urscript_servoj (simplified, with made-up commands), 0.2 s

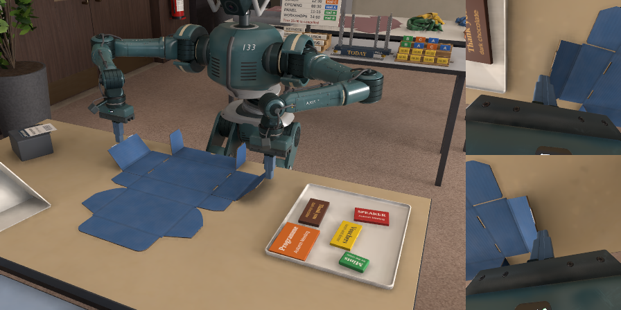R joints 97 58 -101 107 91 -84 50, 442 -272 72, 0 -2 -100, -1 -100 2, 0. L joints 90 59 -94 106 88 -86 48, 448 276 67, 2 1 -100, -1 -100 -1, 0. Torso joints 301. Base. Camera 1531 695 709, -80 -40 -45, -44 90 -1
right: servoj([1.6882, 1.0064, -1.7703, 1.8697, 1.5891, -1.4711, 0.8683])
right: rq_move(255)
left: servoj([1.5706, 1.0235, -1.6376, 1.8586, 1.5314, -1.4985, 0.8306])
left: rq_move(255)
set_torso([0.301])
set_base([0.000, 0.000, 0.0000])

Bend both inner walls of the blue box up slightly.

right: servoj([1.6983, 0.9707, -1.7659, 1.8745, 1.6061, -1.4705, 0.9036])
left: servoj([1.5774, 0.9856, -1.6260, 1.8686, 1.5474, -1.5046, 0.8721])
set_torso([0.307])
